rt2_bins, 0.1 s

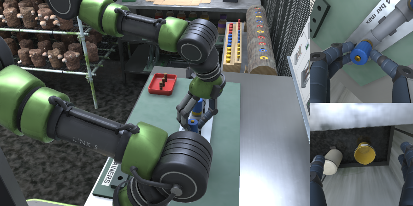R 625 -271 87, 0 0 -100, 100 0 0, 126, tips 0 -75 146, 12 74 147, -12 74 147. L 681 55 117, -25 -18 -95, 76 57 -31, 28, tips 0 23 146, 12 -21 147, -12 -22 147. Base. Camera 728 -549 617, -20 79 -58, 98 21 -4

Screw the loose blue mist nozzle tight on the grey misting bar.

0 128 128 128 128 128 128 0 128 128 128 128 128 128 128 128 128 128 128 128 129 128 173 183 128 130 128 128 127 128 128 127 128 128 128 128
